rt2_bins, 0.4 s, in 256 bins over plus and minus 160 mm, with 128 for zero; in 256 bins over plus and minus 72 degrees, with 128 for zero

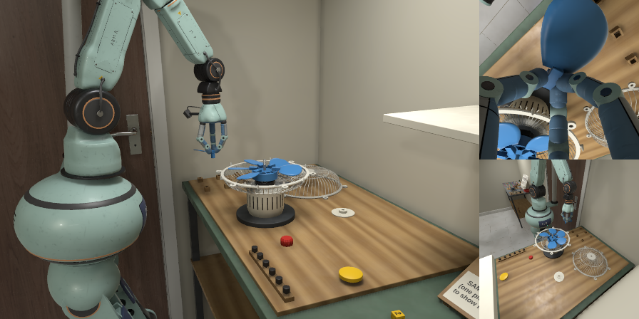R 342 101 187, 1 -3 -100, 94 33 0, 5, tips 0 -21 146, 6 2 146, -5 2 146. Base. Camera 18 -1115 494, 31 91 -27, 94 -33 -3

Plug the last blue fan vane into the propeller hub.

0 133 84 153 129 125 49 235 128 128 128 128 128 128 128 128 128 128 128 128
